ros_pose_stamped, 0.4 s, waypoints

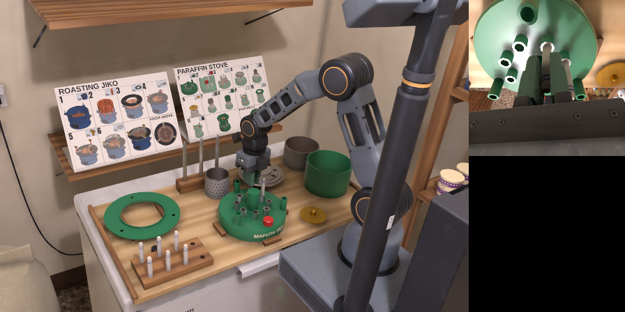R 458 104 141, 1 0 -100, 17 -99 0, 11. Base. Camera -493 789 925, 72 -47 -52, -52 -85 5
pose: {position: {x: 0.4582, y: 0.1037, z: 0.1410}, orientation: {x: -0.996, y: -0.086, z: -0.003, w: 0.001}}
gripper: {position: 0.0112}
base: {forward: 0.0000, left: 0.0000, turn_left: 0.000}

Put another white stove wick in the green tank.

pose: {position: {x: 0.4586, y: 0.1038, z: 0.1311}, orientation: {x: -0.996, y: -0.085, z: -0.004, w: 0.002}}
gripper: {position: 0.0073}
